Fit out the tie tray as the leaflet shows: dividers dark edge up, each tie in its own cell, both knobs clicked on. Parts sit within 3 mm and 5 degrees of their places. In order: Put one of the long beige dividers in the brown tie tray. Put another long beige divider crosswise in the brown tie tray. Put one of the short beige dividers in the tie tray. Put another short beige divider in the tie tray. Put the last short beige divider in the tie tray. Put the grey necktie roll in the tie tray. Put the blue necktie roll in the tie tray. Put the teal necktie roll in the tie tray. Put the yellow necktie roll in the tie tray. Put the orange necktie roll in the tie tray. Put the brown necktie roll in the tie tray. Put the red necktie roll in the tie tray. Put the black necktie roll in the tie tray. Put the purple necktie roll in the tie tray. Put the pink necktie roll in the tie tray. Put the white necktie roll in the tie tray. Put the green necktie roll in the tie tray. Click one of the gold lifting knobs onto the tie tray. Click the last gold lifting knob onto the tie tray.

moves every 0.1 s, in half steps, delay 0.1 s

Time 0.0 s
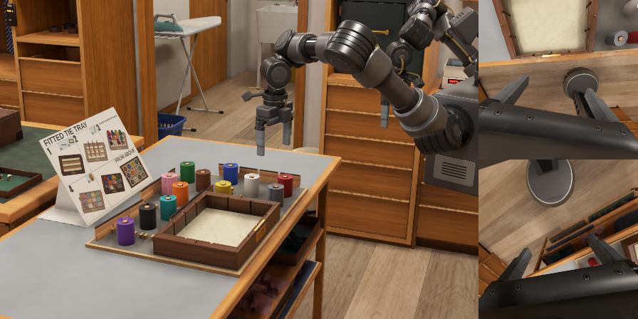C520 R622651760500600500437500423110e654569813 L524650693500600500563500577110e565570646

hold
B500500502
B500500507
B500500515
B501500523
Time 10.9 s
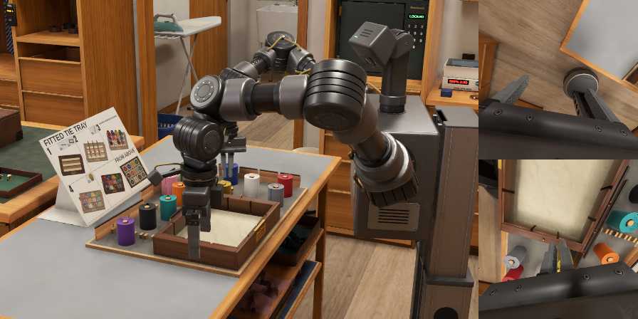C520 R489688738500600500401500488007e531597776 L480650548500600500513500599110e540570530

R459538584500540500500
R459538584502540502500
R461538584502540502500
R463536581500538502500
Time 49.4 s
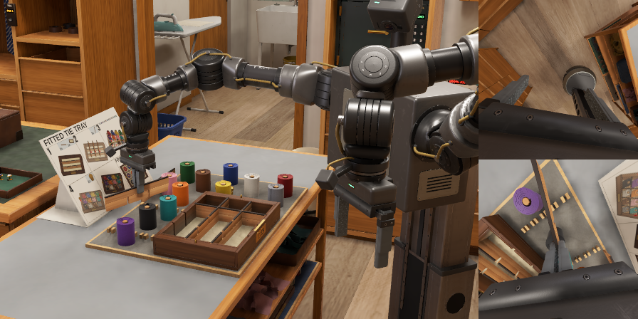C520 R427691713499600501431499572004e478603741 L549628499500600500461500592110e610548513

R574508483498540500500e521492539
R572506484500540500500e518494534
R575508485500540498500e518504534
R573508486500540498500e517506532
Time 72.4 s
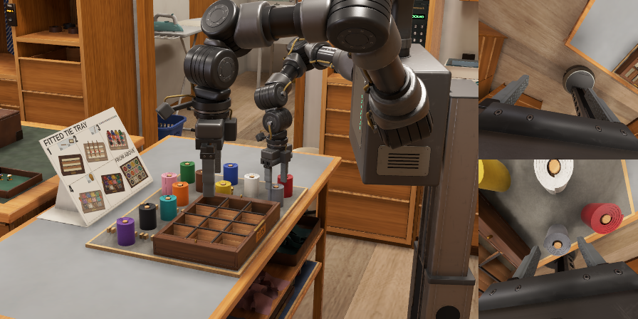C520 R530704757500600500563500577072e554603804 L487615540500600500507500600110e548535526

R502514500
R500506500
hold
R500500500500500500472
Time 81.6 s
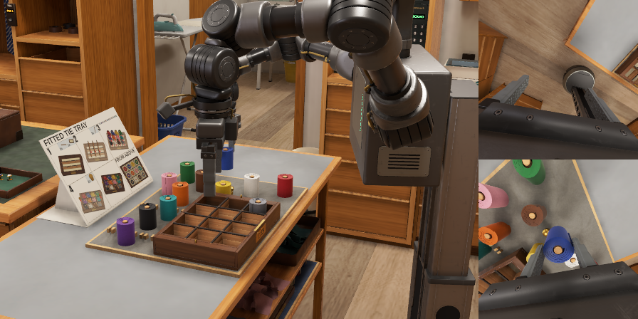C520 R487687787500600501563500577053e543593798 L487615541500600500506500600110e548536526

R469500386e445496461
R471500387e442494455
R473498387
R471498385
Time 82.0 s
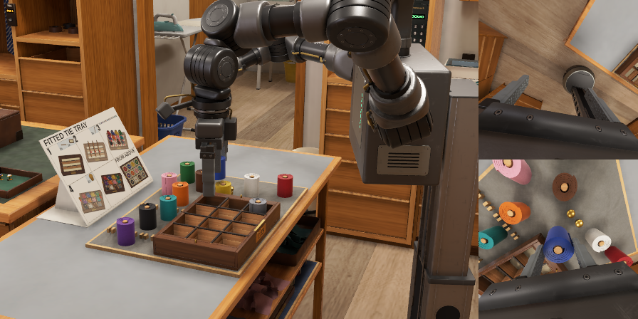C520 R481687765500600500563500577053e532593790 L487615541500600500507500600110e548535526

R469500386
R469500386
R471500385
R471498387e445502426
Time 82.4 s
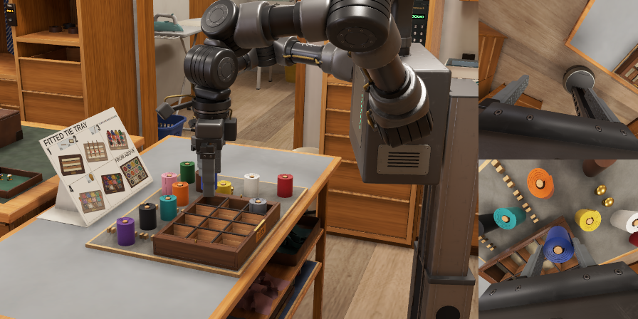C520 R475687741500600500563500577053e520594777 L487615541500600500507500600110e548535526

R471498387e446498420
R471498387e449498415
R471498387e452500411
R471500389e457492404
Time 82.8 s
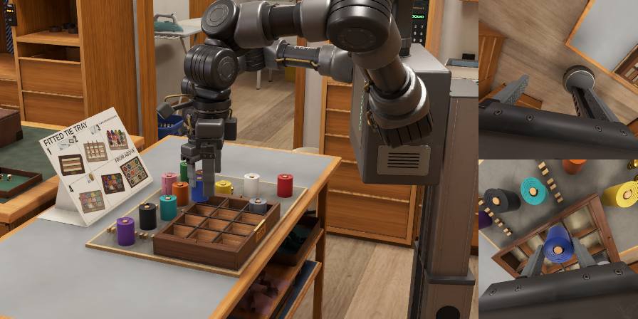C520 R469687718500600500563500577053e509594761 L487615541500600500507500600110e548535526

R473500397e464490407
R481510426e476502431
R491518457
R498518486
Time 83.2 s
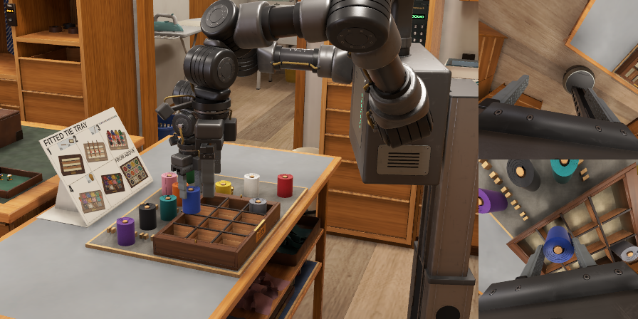C520 R465688700500600500563499577053e502593742 L487615540500600500507500600110e548535526

hold
R498500502
R500498500
hold
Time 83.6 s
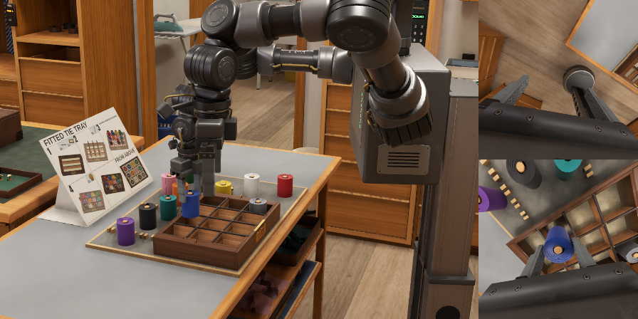C520 R464690699500600500563500577053e501595740 L487615541500600500507500600110e548535526

hold
hold
hold
hold
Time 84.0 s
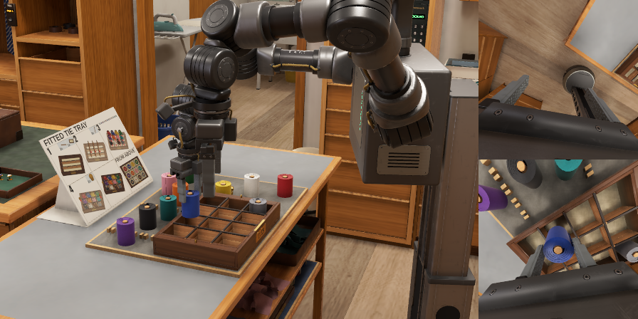C520 R464690699500600500563500577053e501595740 L487615540500600500507500600110e548535526

hold
R500520500
R502540498
R502560500
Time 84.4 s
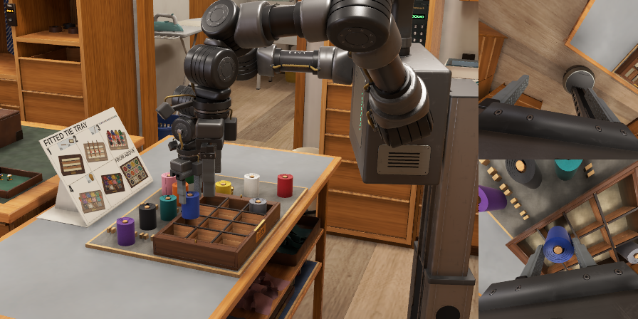C520 R464692699500600500563500577053e501596740 L487615540500600500507500600110e548535526

R500564500
R500554500
R500536500
R500516500
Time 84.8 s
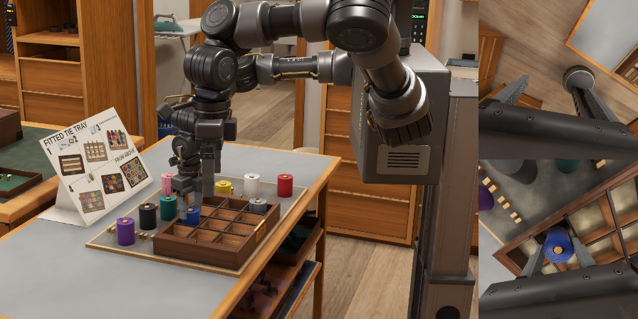C520 R464704699501600500563500577053e501604738 L487615541500600500507500600110e548535526

R502506500500500502512
hold
hold
hold
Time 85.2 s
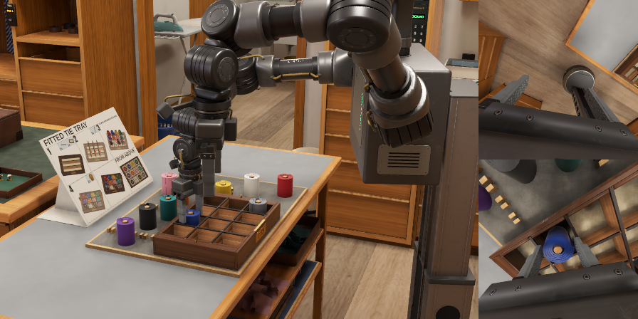C520 R465705699500600500563500577065e501606738 L487615540500600500507500600110e548535526

hold
hold
R500480502
R500462502
R497446507
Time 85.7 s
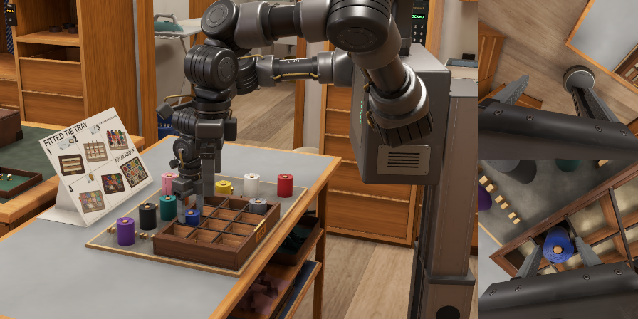C520 R465704699500600500563500577065e501605738 L487615540500600500507500600110e548535526

R490444516500500500507
R475464543
R461492567
R448508590
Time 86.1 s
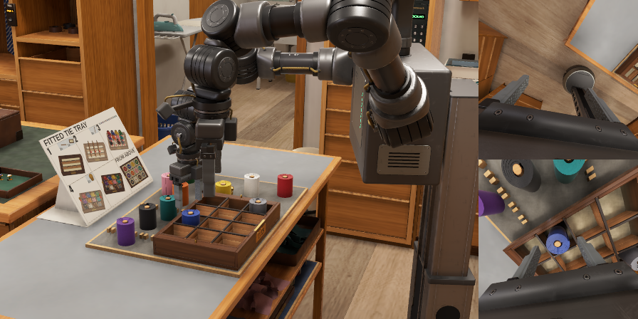C520 R462694702499600500563500577072e501599741 L487615540500600500507500600110e548535526

R443510595
R443510597
R447508592
R457506572
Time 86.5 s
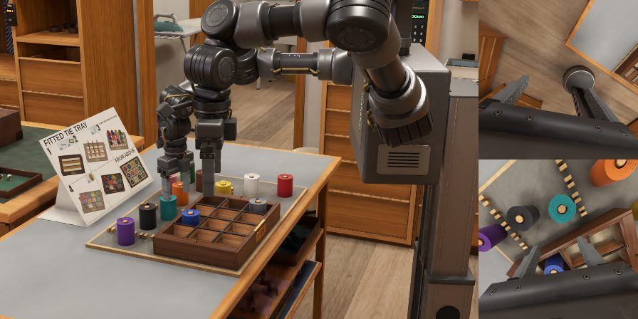C520 R451696721500600500563500577072e502600744 L487615541500600500507500600110e548535526

R470504548
R484502525
hold
R500500500500500500500
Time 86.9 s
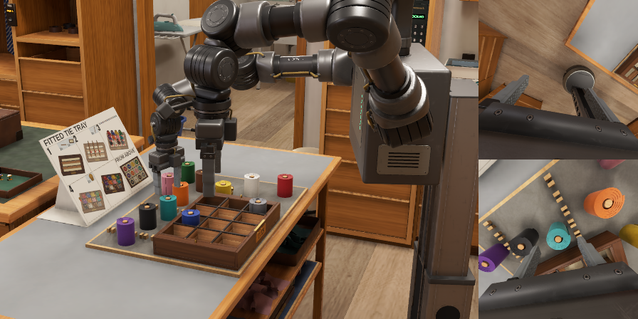C520 R444697732500600500563500577072e501603741 L487615540500600500507500600110e548535526

R502500500
hold
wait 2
R500510500
R500522500
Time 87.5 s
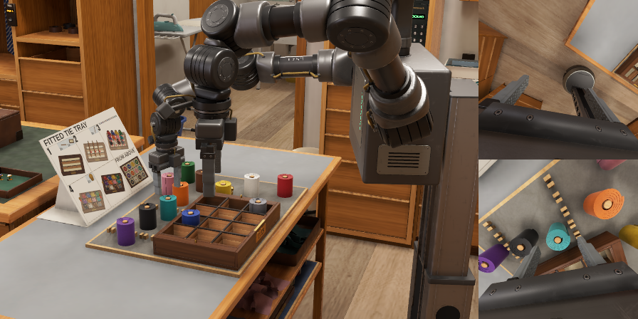C520 R445697732500600500563500577072e501603741 L487615540500600500507500600110e548535526

R502538500
R500544500
R500540500
R500530500
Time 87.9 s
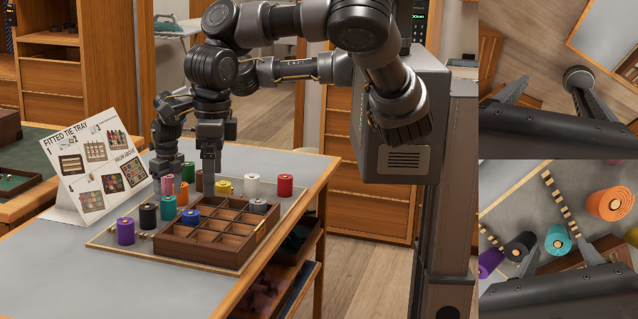C520 R445704732500600500563500577072e501608738 L487615540500600500507500600110e548535526

R500516500
R500506500
hold
R500500500500500500472
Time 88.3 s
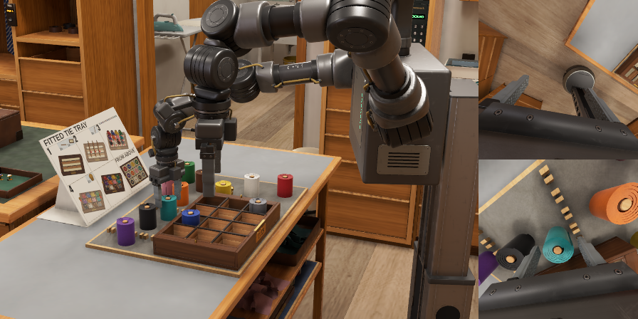C520 R445708732500600500563500577072e501612736 L487615540500600500507500600110e548535526

hold
hold
hold
hold
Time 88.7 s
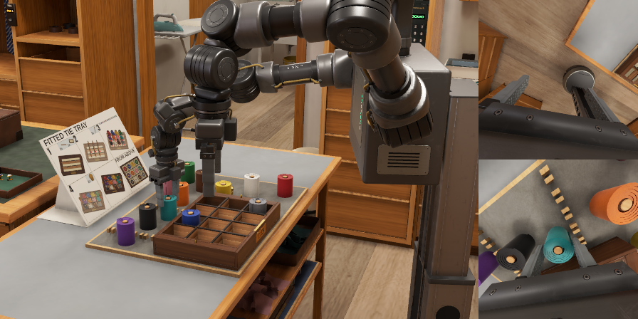C520 R444708732500600500563500577053e501612736 L487615540500600500507500600110e548535526

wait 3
R500480500
R504456501e501456528
R516426499e507428554
R538416498e516420572
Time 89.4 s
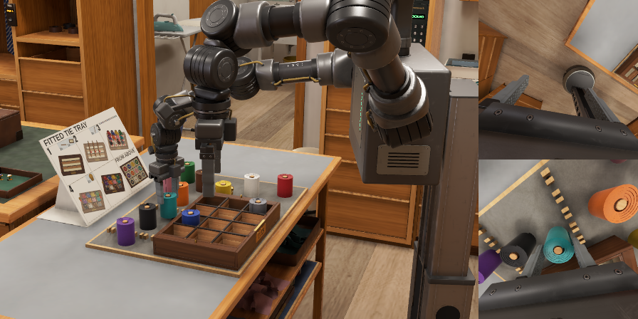C520 R444704732500600500563500577053e501608739 L487615540500600500507500600110e548535526

R568428495e530430592
R596456492e539452599
R612478489e544474594
R616488489e545484584
